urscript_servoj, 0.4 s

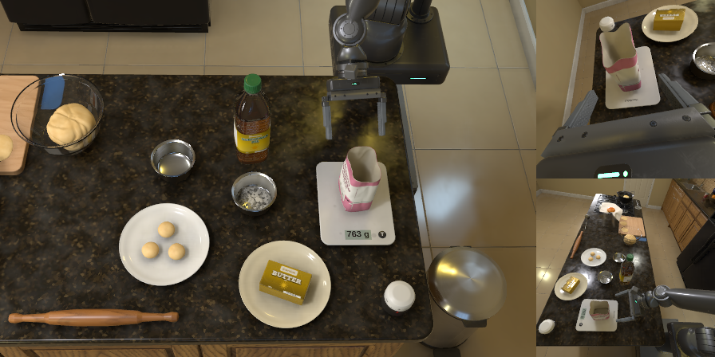R joints 13 -4 -13 134 86 24 74, 535 -139 1065, 80 7 -60, 9 -100 0, 110. Camera 1320 -388 2213, -50 4 -86, 2 100 3
servoj([0.2332, -0.0734, -0.2268, 2.3306, 1.4959, 0.4224, 1.2876])
rq_move(1)

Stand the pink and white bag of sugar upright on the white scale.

servoj([0.2426, -0.1090, -0.2322, 2.3393, 1.4171, 0.4313, 1.3563])
